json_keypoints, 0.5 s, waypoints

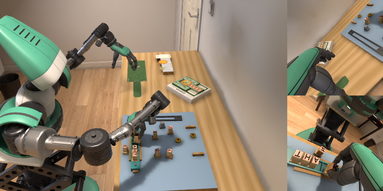R 490 -61 86, 1 1 -100, -98 22 0, 5, tips 15 33 124, 16 62 126, 7 45 62, -10 43 56, -22 41 51. L 434 316 231, 1 0 -100, -97 25 0, 96, tips 15 12 123, 21 -106 124, 4 -106 125, -13 -107 122, -28 -104 102. Base. Camera 511 -934 899, 2 83 -56, 100 -4 -3
{"right": {"points": [489.0, -62.2, 206.5, 502.0, -63.4, 86.5, 477.7, -57.9, 86.4], "thumb": [15.5, 33.5, 124.4], "index": [15.9, 61.6, 125.5], "middle": [6.8, 45.2, 62.5], "ring": [-9.9, 43.3, 55.7], "little": [-21.7, 41.4, 50.9]}, "left": {"points": [433.6, 315.8, 350.5, 378.2, 331.0, 230.3, 490.4, 301.7, 230.8], "thumb": [15.1, 12.0, 123.1], "index": [21.1, -105.7, 124.2], "middle": [4.0, -106.2, 125.3], "ring": [-12.5, -106.9, 121.5], "little": [-28.1, -104.4, 102.2]}, "base": [0.0, 0.0, 0.000]}

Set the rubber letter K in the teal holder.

{"right": {"points": [479.6, -62.4, 205.4, 489.8, -61.3, 85.5, 469.8, -61.1, 85.4], "thumb": [16.4, 44.0, 121.5], "index": [17.3, 50.7, 122.3], "middle": [6.8, 45.2, 62.4], "ring": [-10.0, 42.7, 55.8], "little": [-20.9, 40.5, 51.6]}, "left": {"points": [433.9, 315.8, 350.6, 378.4, 330.9, 230.4, 490.6, 301.6, 230.8]}, "base": [0.1, 0.0, 0.000]}
